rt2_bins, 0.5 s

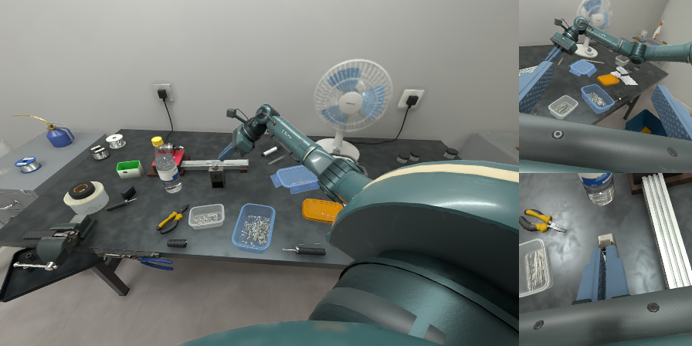R 625 -348 138, 44 59 -68, 80 -61 0, 4. L 473 97 371, -8 -99 -7, -99 7 7, 110. Camera 94 -56 560, 58 -50 -64, -66 -76 0

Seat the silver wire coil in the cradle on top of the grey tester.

0 141 144 113 128 128 128 241 128 128 128 128 128 128 0
